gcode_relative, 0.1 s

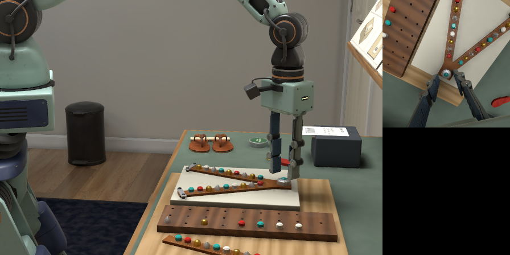R 564 -202 77, 1 -1 -100, -43 90 -1, 40. Base. Camera 119 -1340 498, 20 94 -27, 98 -21 0

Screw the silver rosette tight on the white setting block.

G91 G1 X0.0 Y0.1 Z18.8 A0.0 B0.0 C0.0 S67.6
